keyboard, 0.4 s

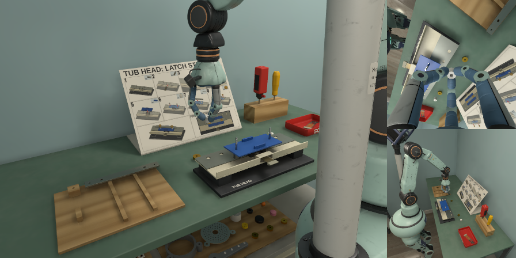R 30 251 688, -2 100 1, -48 -1 87, 12, tips 0 -14 146, 12 6 146, -12 7 146. Base. Camera 422, -2 39 92, 100 4 0

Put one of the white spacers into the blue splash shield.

> d69 f4 s19 x12
